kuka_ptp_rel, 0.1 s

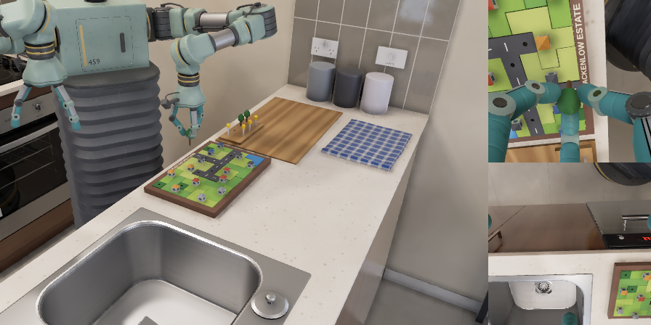R joints 100 48 -78 116 -123 131 113, 424 -224 233, 0 0 -100, 0 100 0, 142, tips 0 -82 147, 71 41 147, -71 41 147. L joints 102 35 -103 118 -113 96 -74, 426 136 121, 0 0 -100, -60 -80 0, 17, tips 0 16 146, 15 -9 146, -14 -8 146. Torso joints 420. Base. Camera 1512 -333 694, -74 45 -49, 50 87 5

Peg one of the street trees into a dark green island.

L: PTP_REL {A1 -0.76, A2 -3.43, A3 -0.14, A4 -4.48, A5 0.81, A6 -0.60, A7 -3.92}
L: GRIP(3.0)
